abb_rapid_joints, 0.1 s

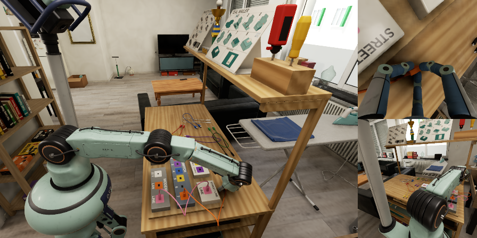R joints 13 78 34 31 70 -48, 691 -43 838, 6 47 -88, 92 32 24, 13, tips 0 -17 144, 11 7 143, -12 8 143. Torso joints 315. Base. Camera 346 -585 1580, 14 85 -50, 99 -16 0
MoveAbsJ [13.2,77.7,33.9,31.4,70.1,-48.0], vmax, fine, tool0;
g_MoveTo 13.2;
Set_thumb [0.0,-16.5,144.3];
Set_index [11.3,6.6,142.9];
Set_middle [-12.1,7.6,143.4];
Set_torso [315.4];
Set_base [0.0,0.0,0.0];

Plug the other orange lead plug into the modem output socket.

MoveAbsJ [13.2,77.7,34.0,31.4,70.0,-48.0], vmax, fine, tool0;
g_MoveTo 10.3;
Set_thumb [0.0,-14.6,143.9];
Set_index [10.5,6.4,143.5];
Set_middle [-11.2,5.8,143.7];
Set_base [0.0,0.1,0.0];
